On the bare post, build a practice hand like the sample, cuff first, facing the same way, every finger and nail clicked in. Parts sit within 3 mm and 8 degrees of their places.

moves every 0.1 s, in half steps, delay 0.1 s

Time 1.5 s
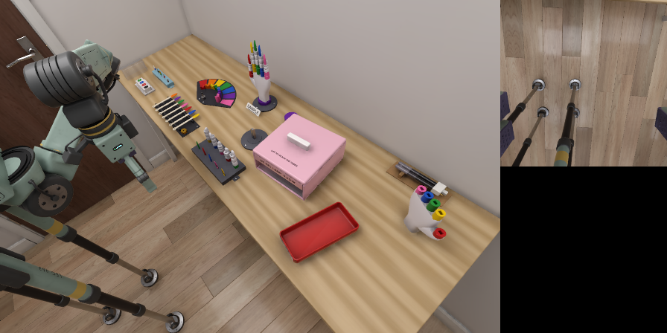C552 R419609337500600500566500425120e381584411

hold
B501498500
B503493499
B507486498
B510479496
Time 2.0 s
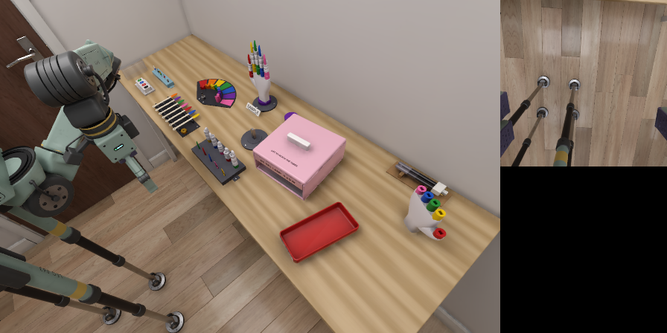C552 R420609336500600500566500425120e382584411

B513473496
B516467495
B519463494
B520461493
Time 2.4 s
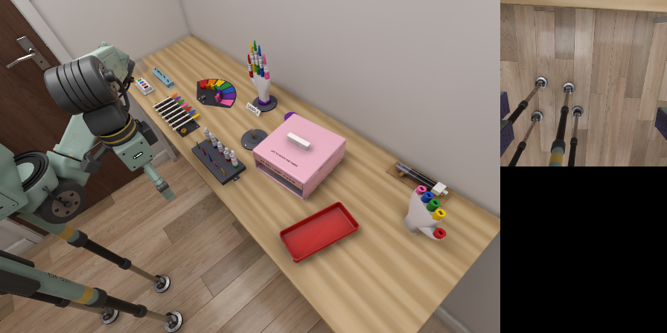C552 R433609330500600500565500424120e394584405

B520459493
B520457494
B521457494
B520459494
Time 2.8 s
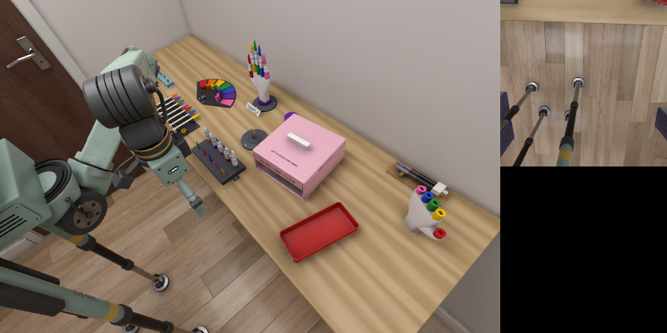C552 R451609320500600500564500423120e413584396

B519462494
B516467494
B514472495
B511477496
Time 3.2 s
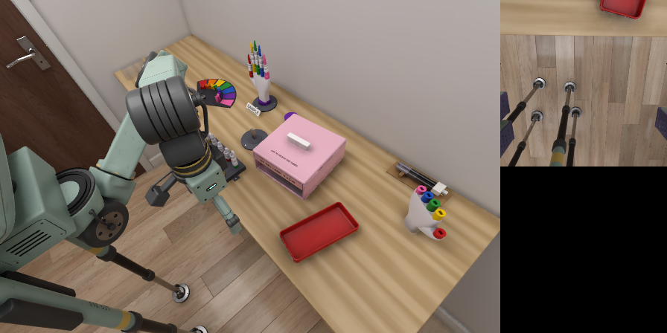C552 R467609311500600500562500422120e432584387

B508484498
B504491499
hold
hold
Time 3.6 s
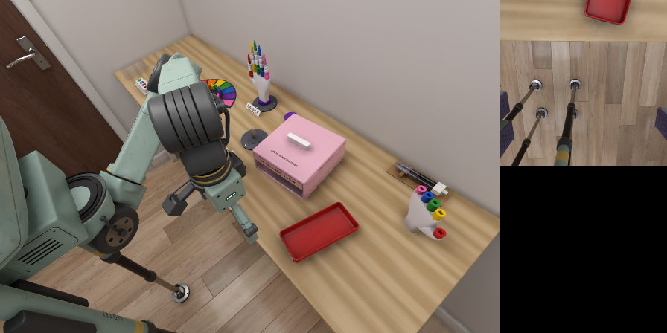C552 R473609307500600500562500421120e440584383

hold
hold
hold
E501500
E516500
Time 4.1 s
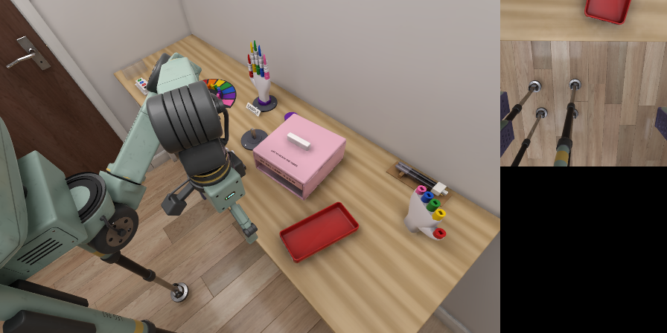C552 R473609307500600500562500421120e440584383

E544500
E574499
E590499
E583499
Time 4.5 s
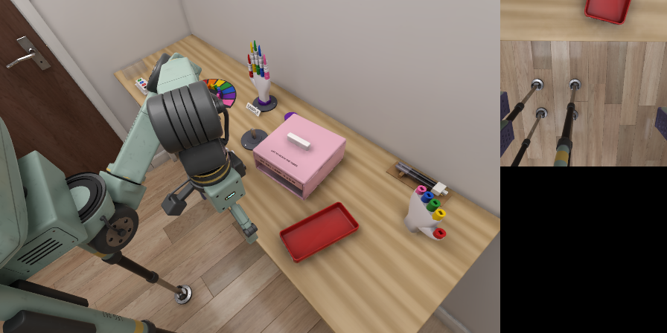C552 R473609307500600500562500421120e440584383

E557500
hold
hold
hold
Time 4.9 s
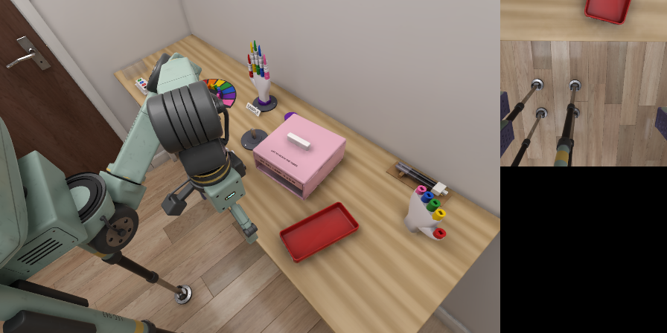C552 R473609307500600500562500421120e440584383

hold
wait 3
B501496500
B503488500
B506478500
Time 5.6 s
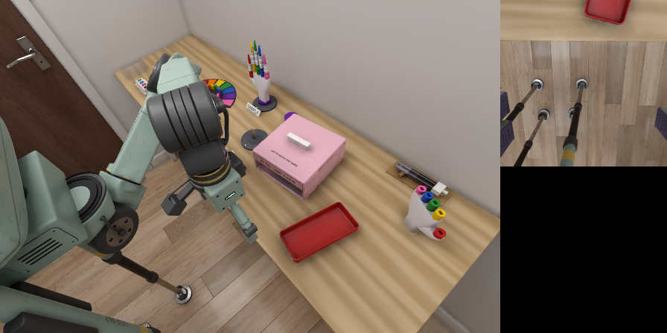C552 R473609307500600500562500421120e440584383

B508470500
B509464500
B510461500
B510462500
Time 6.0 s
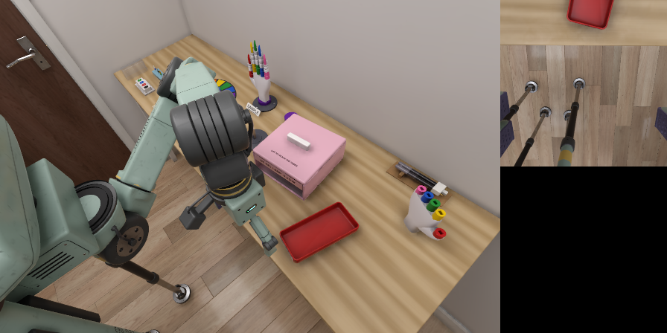C552 R482609300500600500562500421120e449584376

B509465500
B508470500
B506477500
B503486500
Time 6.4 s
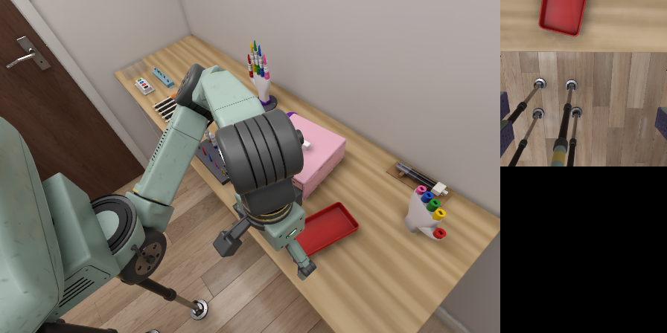C552 R495609291500600500562500421120e461584367

hold
hold
hold
hold
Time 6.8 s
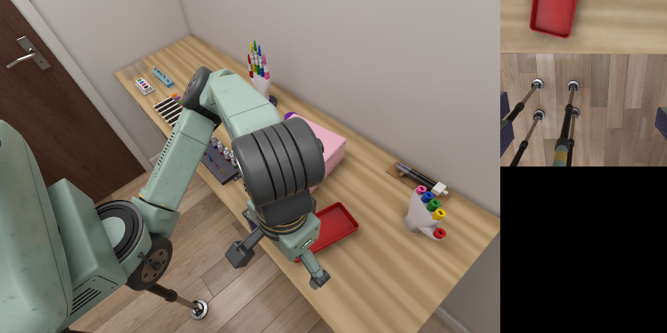C552 R497609288500600500562500421120e464584364

hold
hold
R501500516500490500500
R503500534500478500500
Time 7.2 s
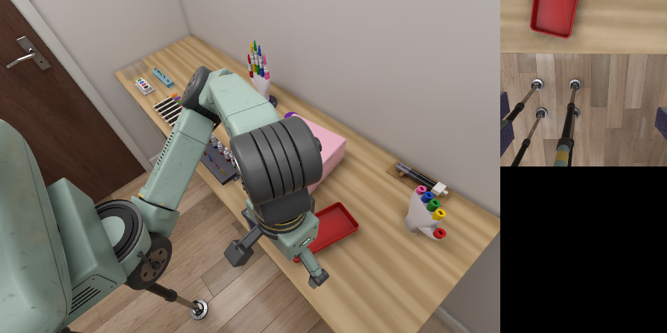C552 R497609288500600500562500421120e464584365

R507500568500458500500
R509500595500440500460
R511500613500426500460
R512500622500416500460
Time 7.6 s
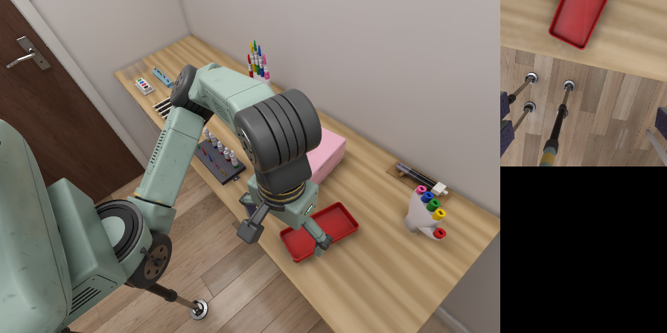C552 R499609301500600500581500441120e454585370

R512500622500412500460
R511500628500408500500
R511500625503412501500
R511500625503412501500e430480499
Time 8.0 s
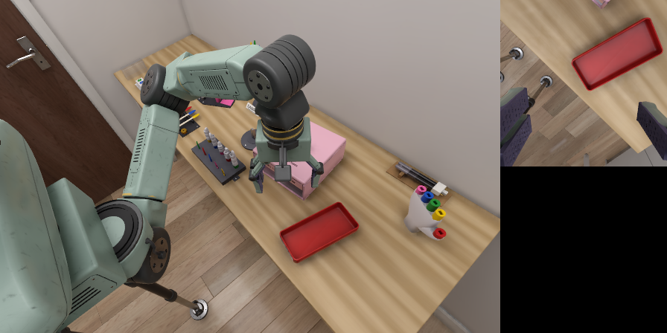C552 R501609326500600499600500499091e435585376

R512500626503410501500
R511500625502410499500
R512500626502408499500
R513500624502410499500
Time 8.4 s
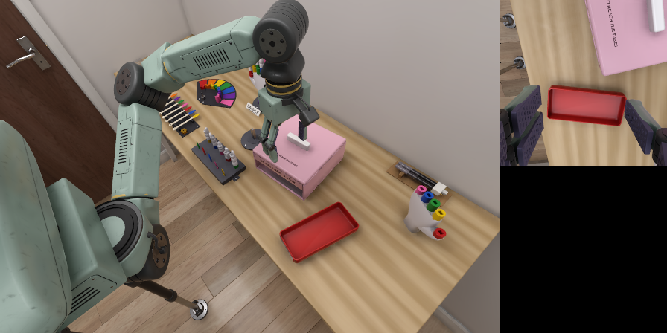C552 R503609352500600499581501559076e423582376

R514500625503410501500
R512500626503410501500
R514500625503410501500
R515498623502412499500
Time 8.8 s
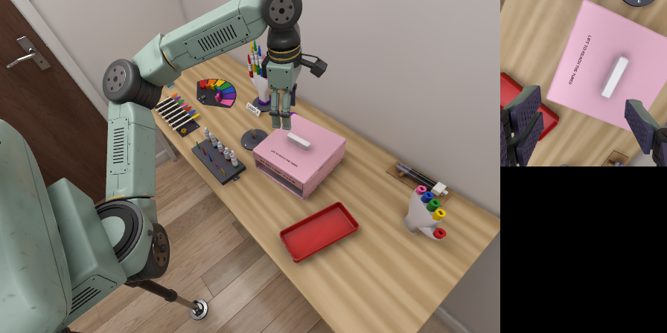C552 R505610378500600499529501596076e421579374

R514498625502410499500
R514502625503410501500
R516510624503412501500
R517522626504410499500
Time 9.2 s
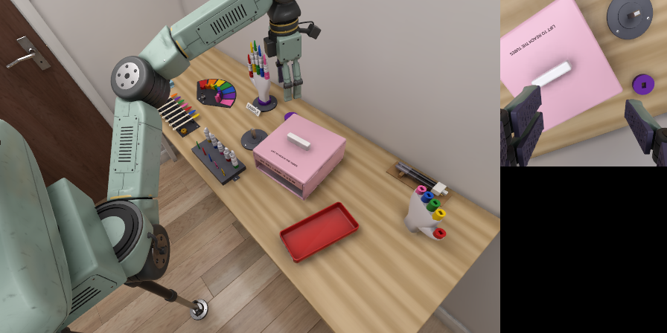C552 R507610403500600498466502594076e428578374

R515548623504414499500
R515572620503418501500
R514592599503434501500
R513604578503452501500
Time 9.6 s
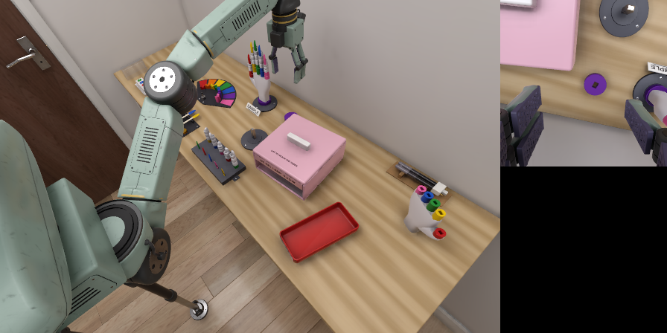C552 R509618429500600498418501557076e444585374

R508608545504474499500
R508610519503488501500
R505606504
R506604498
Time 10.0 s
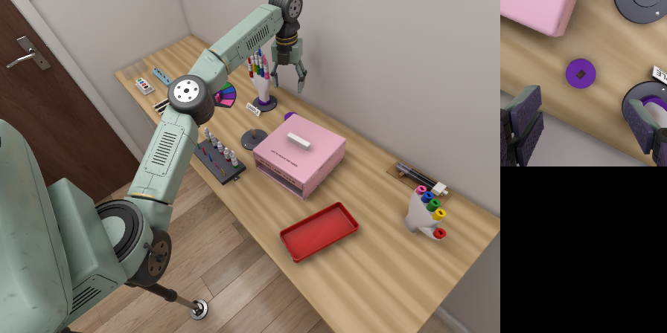C552 R510640440500600499407500536076e448596378

R503602498
R502588499
R500564500
R502542499
